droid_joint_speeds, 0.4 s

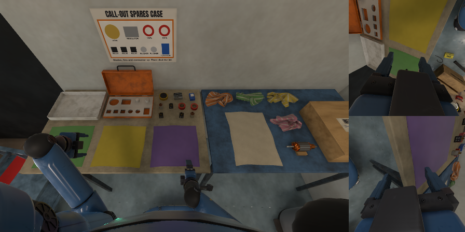R joints -49 -25 106 -37 -56 -26, 350 -75 797, 67 0 -74, 74 0 67, 94. L joints 40 -1 132 17 -110 -121, 401 404 1011, 43 0 -90, -90 0 -43, 70. Torso joints 732. Base. Head 0 54. Camera 103 0 1648, 58 0 -81, 0 -100 0

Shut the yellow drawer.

[0.01, 0.03, -0.12, -0.04, 0.08, 0.06, 0.00, 0.00, 0.00, 0.00, 0.00, 0.00, 0.00, 0.25, 0.000, 0.000, 0.000, 0.000, 0.00, 0.00]
